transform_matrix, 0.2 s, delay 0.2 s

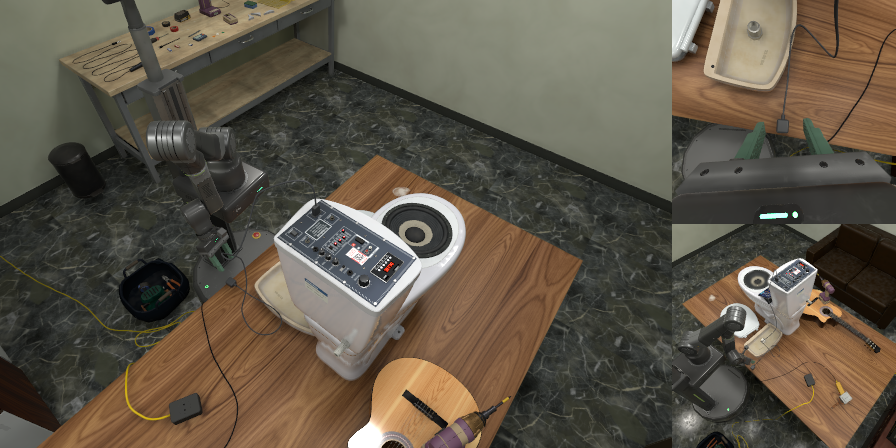R 265 -265 155, 43 -5 -90, 14 -98 13, 54. Camera 1033 -745 1351, -34 55 -77, 85 53 1
matrix: 0.889 0.143 0.434 0.265 0.184 -0.981 -0.053 -0.265 0.419 0.127 -0.899 0.155; gripper: 0.054

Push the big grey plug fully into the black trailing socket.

matrix: 0.889 0.031 0.457 0.262 0.059 -0.997 -0.047 -0.272 0.454 0.068 -0.888 0.112
